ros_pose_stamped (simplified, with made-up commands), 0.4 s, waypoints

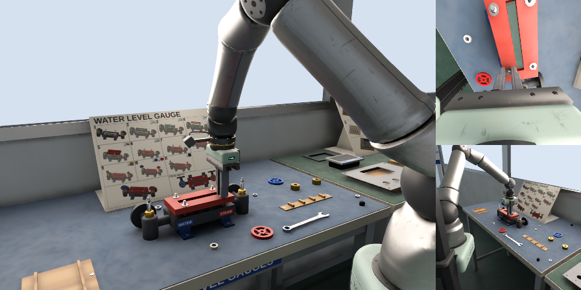R 406 -304 942, 0 1 -100, 50 -87 -1, 12. Camera 321 472 1262, 12 -96 -24, -99 -12 0
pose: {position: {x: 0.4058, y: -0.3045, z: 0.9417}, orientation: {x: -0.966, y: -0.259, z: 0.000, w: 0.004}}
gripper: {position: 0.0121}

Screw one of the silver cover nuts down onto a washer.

pose: {position: {x: 0.4057, y: -0.3054, z: 0.9417}, orientation: {x: -1.000, y: 0.020, z: 0.000, w: 0.002}}
gripper: {position: 0.0221}
